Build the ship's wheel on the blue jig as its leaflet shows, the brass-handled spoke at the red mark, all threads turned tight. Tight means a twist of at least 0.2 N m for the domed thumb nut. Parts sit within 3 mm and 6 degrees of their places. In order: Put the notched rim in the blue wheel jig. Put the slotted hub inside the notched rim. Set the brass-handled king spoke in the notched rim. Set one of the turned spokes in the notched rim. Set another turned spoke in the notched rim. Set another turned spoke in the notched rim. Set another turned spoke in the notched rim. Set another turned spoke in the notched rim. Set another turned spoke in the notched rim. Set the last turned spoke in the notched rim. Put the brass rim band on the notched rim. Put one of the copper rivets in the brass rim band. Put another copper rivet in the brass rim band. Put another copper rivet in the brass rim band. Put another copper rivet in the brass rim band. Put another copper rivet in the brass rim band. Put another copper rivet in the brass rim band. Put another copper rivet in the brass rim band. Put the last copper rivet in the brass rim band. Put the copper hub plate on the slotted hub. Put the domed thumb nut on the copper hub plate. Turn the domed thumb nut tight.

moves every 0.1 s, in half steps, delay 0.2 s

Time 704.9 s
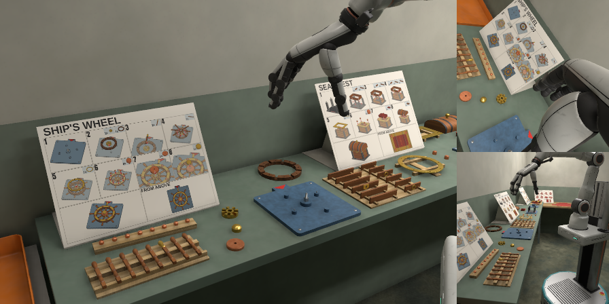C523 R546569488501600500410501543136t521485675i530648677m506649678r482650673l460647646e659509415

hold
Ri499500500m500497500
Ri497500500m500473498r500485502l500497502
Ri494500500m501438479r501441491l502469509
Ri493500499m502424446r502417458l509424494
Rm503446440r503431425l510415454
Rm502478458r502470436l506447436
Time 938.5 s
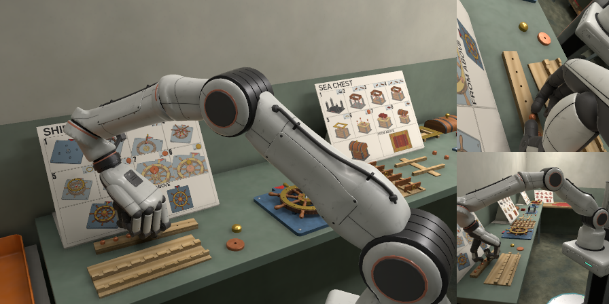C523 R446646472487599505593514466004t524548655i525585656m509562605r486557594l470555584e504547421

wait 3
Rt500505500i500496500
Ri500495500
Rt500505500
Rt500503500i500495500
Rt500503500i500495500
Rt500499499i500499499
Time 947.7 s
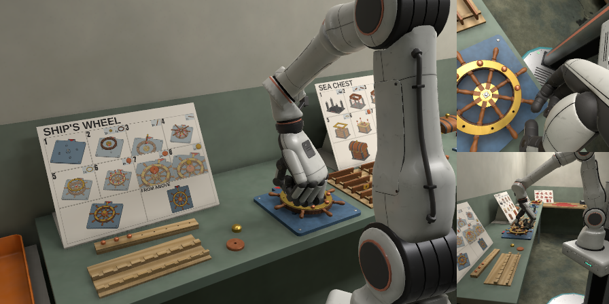C523 R539632491469592526571540442004t524548655i525586656m509562605r486557594l470555585e559510403

R438494493500414496500
R438496493500414496500
R438496493503414497500
R437496491503414497500
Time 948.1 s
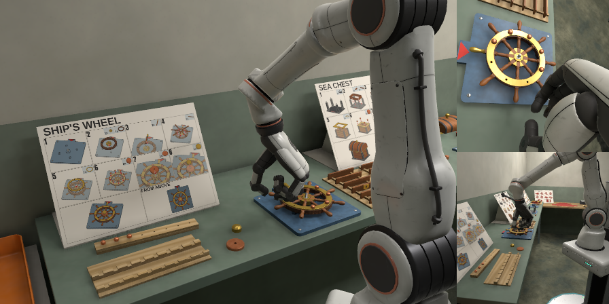C523 R524631488464593497593536508004t524548655i525586656m509562605r486557594l470555585e557510401

R439496491505416498500
R437498491505414498500
R434498490504412500500
R433498489504414500500
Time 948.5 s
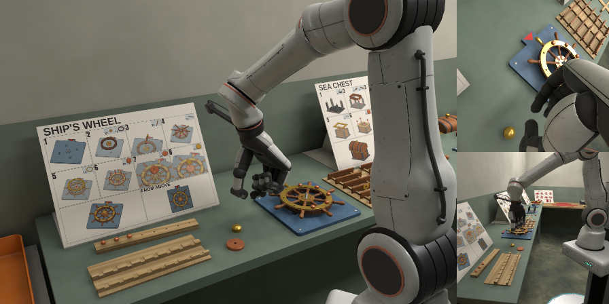C523 R511631486477595477569532564004t524548655i525586656m509562605r486557594l470555585e555509398

R435498488505414502500
R437498487506416504500
R437498487506418504500
R441500487504422505500
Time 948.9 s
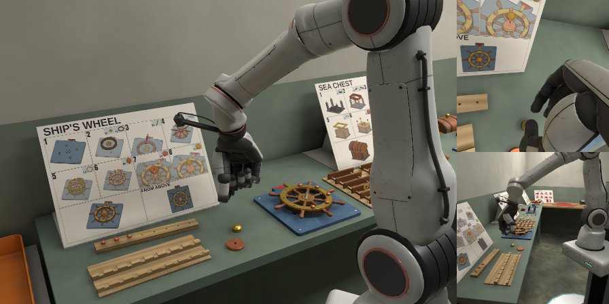C523 R497631483498595470513530595004t524548655i525586656m509562605r486557594l470555585e554509397

R446500487504428505500
R453500488502434505500
R455500488502436505500
R456500489501438508500
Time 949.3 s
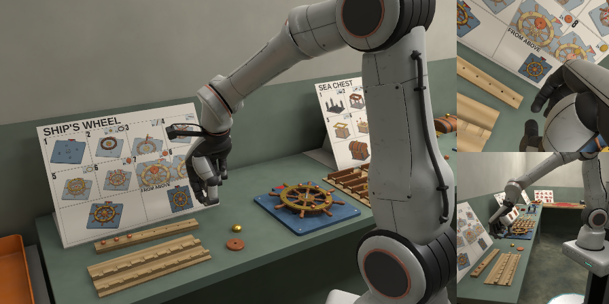C523 R485631480514596477456527586004t524548655i525586656m509562605r486557594l470555585e552510399

R455502488501438506500
R455502488501436506500
R457502487499438507500
R455502488499436507500
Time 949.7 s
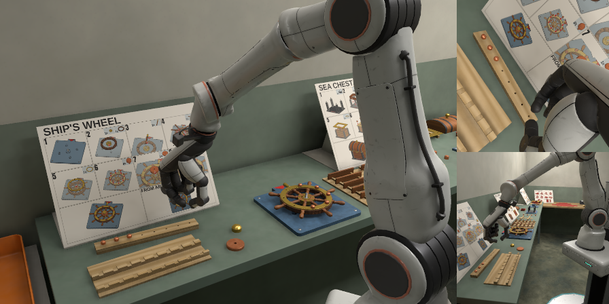C523 R475631478521597488419524554004t524548655i525586656m509562605r486557594l470555585e549511402

R450504487499430507500
R448506486496424506500
R447506485496420506500
R445508485496416506500
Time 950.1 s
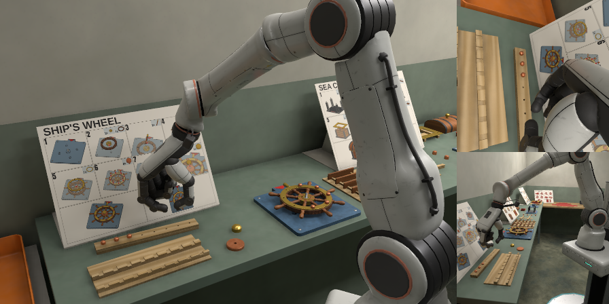C523 R464632476522598500403522506004t524548655i525586656m509562605r486557594l470555585e543515409

R442510484494414505500
R445514485493416503500
R446518487493418503500
R453522488495426502500
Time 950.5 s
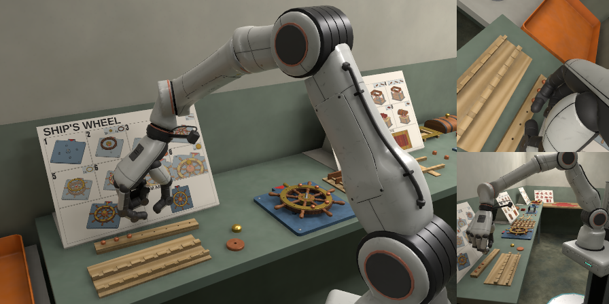C523 R451634473515598511418519445004t524548655i525586656m509562605r486557594l470555585e531524419

R465526490495444502500
R480524494496466500500
R492514497
R499504498500498500500
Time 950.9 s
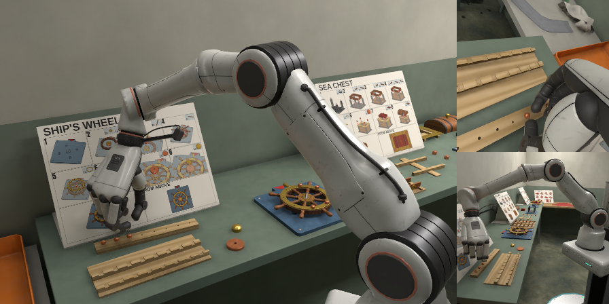C523 R440639471506599514460515410004t524548655i525586656m509562605r486557594l470555585e517538427

R502498499
hold
hold
hold
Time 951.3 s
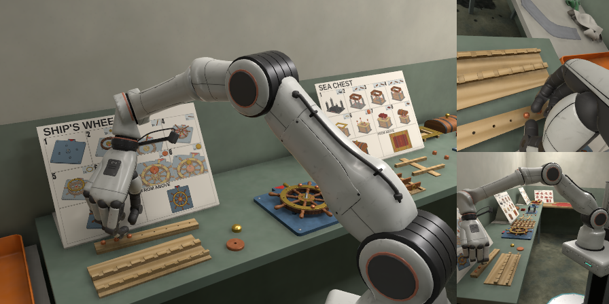C523 R439641471505599514466514407004t524548655i525586656m509562605r486557594l470555585e515541428

hold
R504498500
hold
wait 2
R501500497
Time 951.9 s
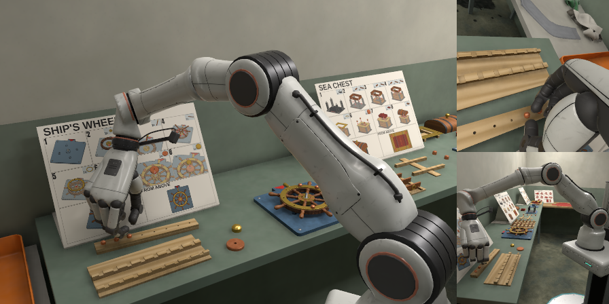C523 R439641471505599513466514407004t524548655i525586656m509562605r486557594l470555585e515541428

R502502495
R502506495
R502508495
R504508494
R503508497
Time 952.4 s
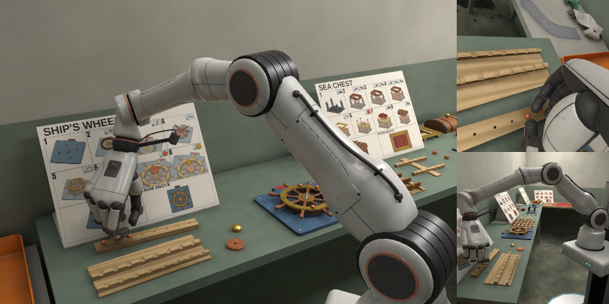C523 R439642470505599513466514407004t524548655i525586656m509562605r486557594l470555585e515541428

R502506499
R502508499
R502508499
R502508499
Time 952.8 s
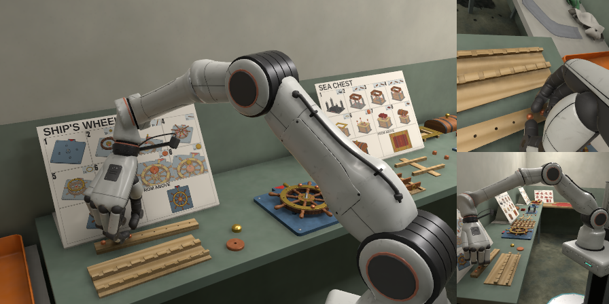C523 R439644470505599513466514407004t524548655i525586656m509562605r486557594l470555585e515541428

R502506499
R502504499
R502502499
R502502499
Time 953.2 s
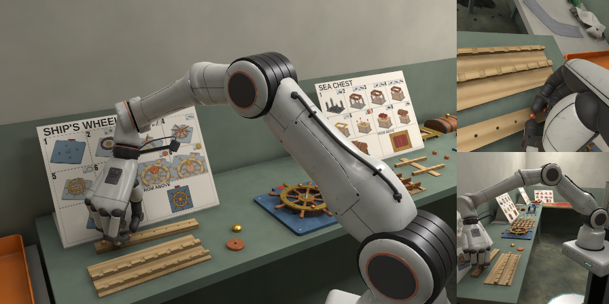C523 R439646470505599513466514407004t524548655i525586656m509562605r486557594l470555585e514542428

R502498499
Ri499500501
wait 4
Rt500505500i500495500
hold
hold
Rt500503500i500495500
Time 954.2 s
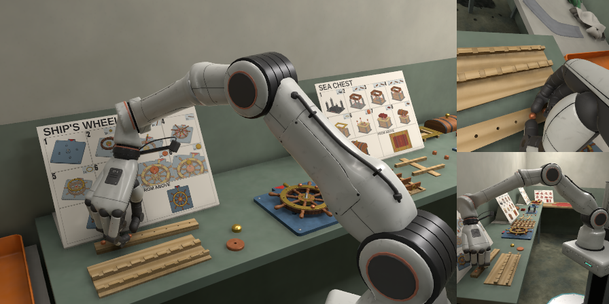C523 R439646470505599513466514407003t524549655i525584657m509561605r486557594l470555585e514542428

Rt500503500
Rt500503500i501500500
Rt500500499i500498499r500500499
Rt501502498i501496498m500500497r500500497l500501498
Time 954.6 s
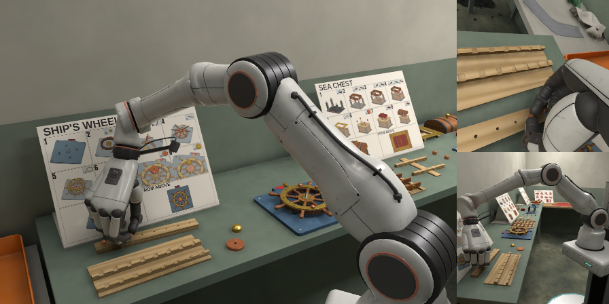C523 R439646469505599513466514407000t524554655i526580657m509561605r486557594l470555585e514542428

Rm500499495r500500496l501500496
Rt501503498i501495498r500500496l501501496
Rt501504498m500500495r500500496l501501496
Rt501505498m500500495r500500496l501501496
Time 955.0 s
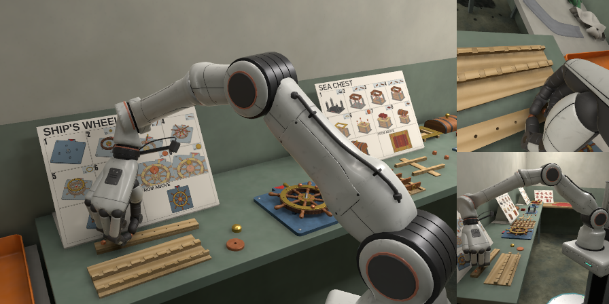C523 R439646470505599513466514407000t524554654i526579657m509562604r486557592l470556583e514542428

Rt501506498i501495498r500500496
Rt501506497m500500496r500501496l500501497
Rm500500496r500501496l500501497
hold
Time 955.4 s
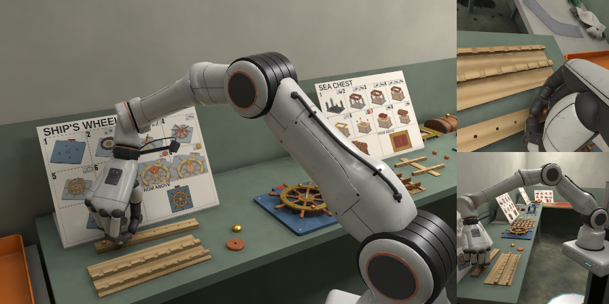C523 R439646470505599513466514407000t524554655i527579657m509561597r486557586l470557577e514542428

Rm500501497r499501497l500501497
hold
Rm500502498r499502498l500501498
R501498497504498498500
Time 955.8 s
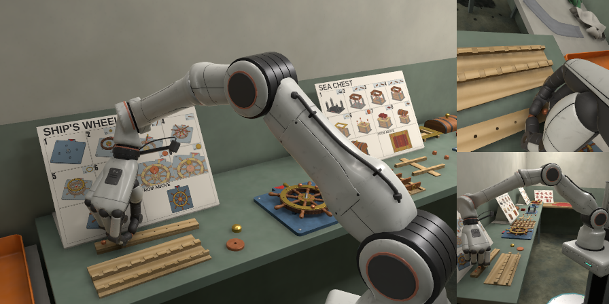C523 R439646470505599513466514407000t524554655i527579657m509561592r486558582l470558574e514542428

R500496496510498498500m500502498r500502498
R500494496514500496500
R500494496514500496500
R499494494513500494500
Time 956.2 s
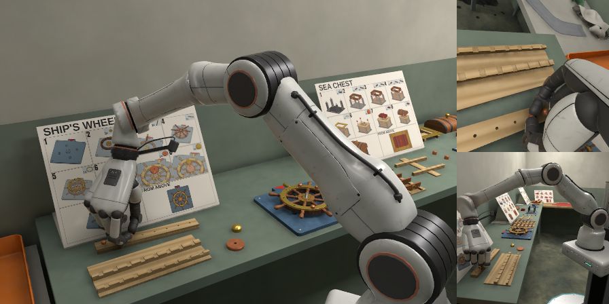C523 R439646470506599516467517407000t524554655i527579656m509563590r486560580l469559572e514540427

R502494495515500493500
R502488495517500494500
R502480495517500494500
R515468500510504498500
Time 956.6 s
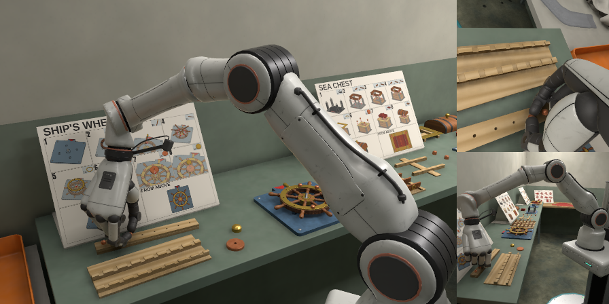C523 R439645469510596526467527410000t524553655i527579656m509564589r486561579l469559572e514537423

R536456508504506498500
R574452521502510499500
R603460528502516499500
R620470531502520499500
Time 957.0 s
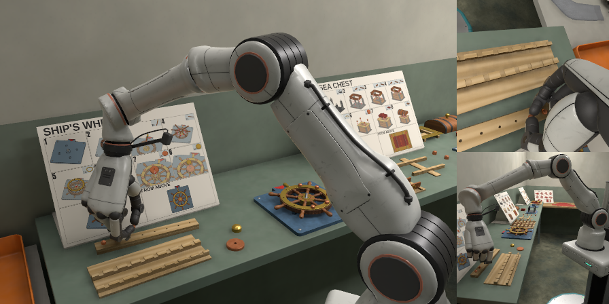C523 R443639470514593535466538414000t524553655i527579656m509564589r486561579l469559572e518531418

R623478534501520497500
R628484534500520496500
R628488534500520496500
R626492535501522497500
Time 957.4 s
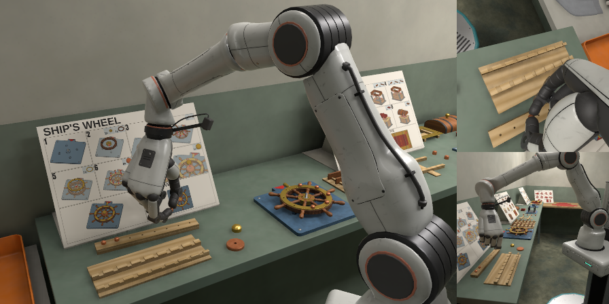C523 R468632477518592535455539420000t524553655i527579656m509564589r486561579l469559572e533521415

R628496536501522497500
R625500533502520495500
R628502534502520495500
R626504535502520495500
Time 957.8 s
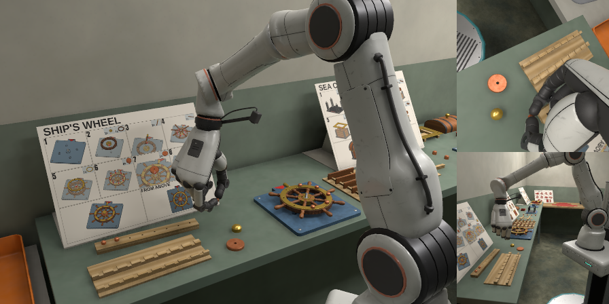C523 R496630485524592532443540428000t524553655i527579656m509564589r486561579l469559572e546515412

R628508534502522495500
R621512533500520496500
R616518533501518497500
R588524524503514497500t502507497i500495498
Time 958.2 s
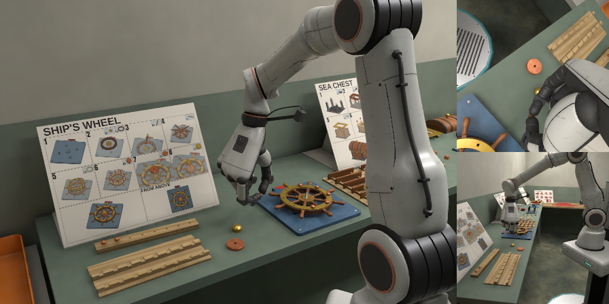C523 R520631492529591529435541436000t524553655i527579656m509564589r486561579l469559572e555513412

R555526515502508495500
R525518506500504496500
hold
R499498498
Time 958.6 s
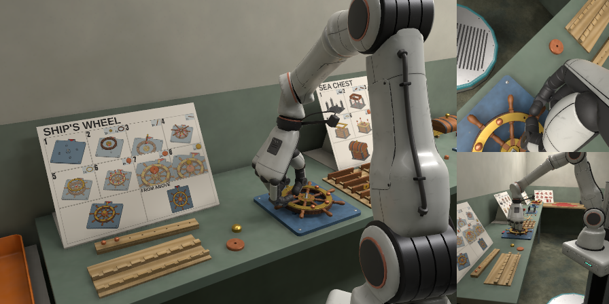C523 R543636498534590526428543445000t525553655i526578656m509564589r486561579l469559572e560514415

R499498498502500499500
hold
hold
hold
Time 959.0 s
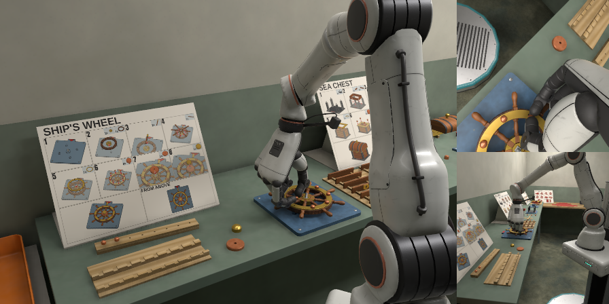C523 R544637499535590526428543446000t525553655i526578656m509564589r486561579l469559572e560514415

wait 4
R499502498
R497506497
R497508497
R498506496
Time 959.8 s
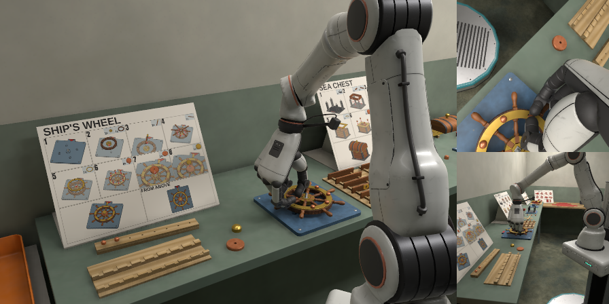C523 R544638498535590526428544446000t525553655i526578656m509564589r486561579l469559572e560514415

R501506497
R501504497
R499504498
R499502498
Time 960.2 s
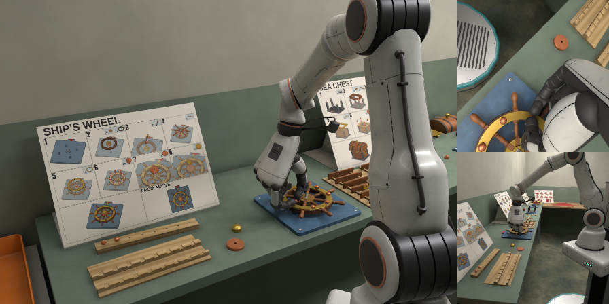C523 R544639498535590526428544446000t525553655i526578656m509564589r486561579l469559572e559514416

R499504498
R502504499
hold
hold
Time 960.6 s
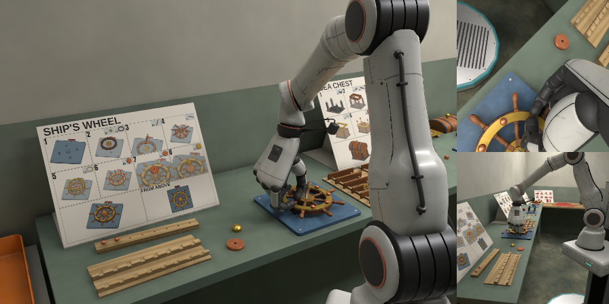C523 R543640498535590526428544446000t525553655i526578656m509564589r486561579l469559572e559515417

R499500498i500497499
Rt500503498i500498499
Rt500499500i500501500
hold
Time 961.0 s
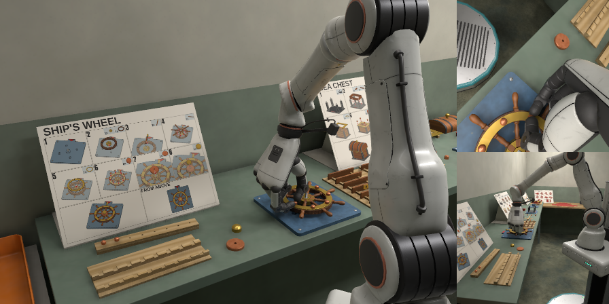C523 R543641498535590526428544446000t525553655i526578656m509564589r486561579l469559572e559515417

Rt500498500i500502500
Rt500497500i499503500
Rt500496500i499504500
hold
